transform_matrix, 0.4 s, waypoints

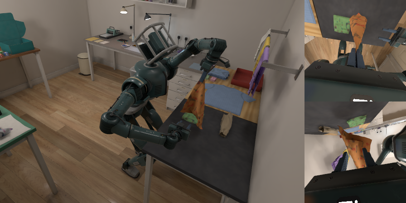R 395 -209 920, 1 98 -20, -100 1 0, 44. L 395 -44 1141, -17 2 -98, -8 -100 -1, 2. Base. Camera 579 -985 1592, -38 73 -57, 86 50 6
right matrix: 0.001 -1.000 0.013 0.395 -0.204 0.013 0.979 -0.209 -0.979 -0.004 -0.204 0.920; gripper: 0.044
left matrix: 0.981 -0.084 -0.174 0.395 -0.081 -0.996 0.023 -0.044 -0.176 -0.009 -0.984 1.141; gripper: 0.002
base: 0.000 0.000 0.000

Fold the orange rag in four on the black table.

right matrix: 0.002 -1.000 0.014 0.395 -0.206 0.013 0.979 -0.209 -0.979 -0.004 -0.205 0.920
left matrix: 0.965 0.194 -0.176 0.395 0.192 -0.981 -0.025 -0.044 -0.177 -0.010 -0.984 1.141; gripper: 0.000
